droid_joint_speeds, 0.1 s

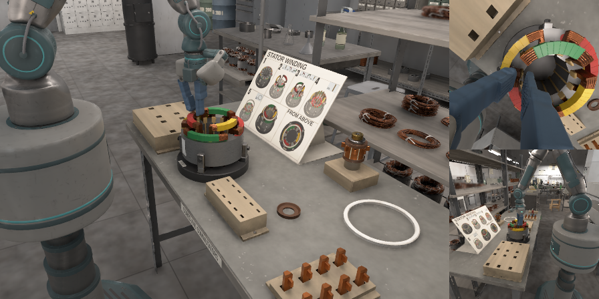R joints 28 25 128 -2 27 143, 400 -199 172, 1 -2 -100, 18 -98 2, 14. Torso joints 256. Base. Camera -292 -941 567, 65 60 -46, 68 -74 0

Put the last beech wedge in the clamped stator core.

[0.03, -0.28, -0.10, 0.01, 0.35, -0.35, 0.81, 0.000, 0.000, 0.000, 0.00]
